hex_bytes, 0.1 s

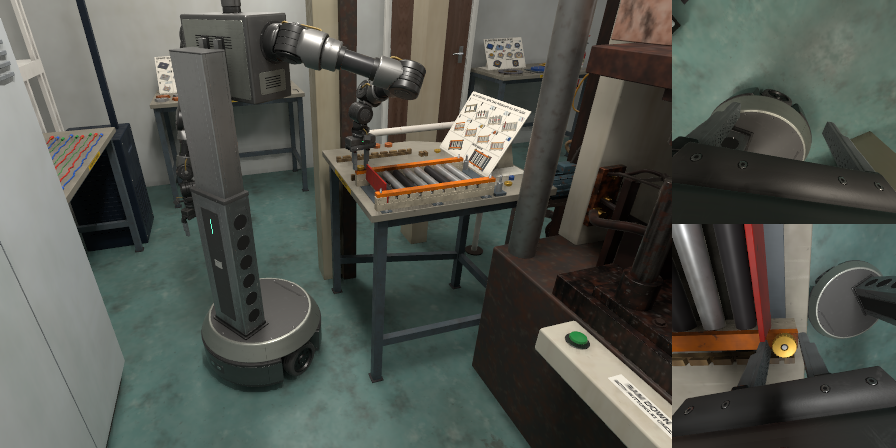R 84 602 1576, 0 100 0, -89 0 -45, 38. L -695 986 1788, 0 100 0, 49 0 87, 110. Base. Camera 1549, -1 48 88, 100 2 0

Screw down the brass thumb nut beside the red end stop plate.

8008008008017FE52C995800800800800800800000800800800
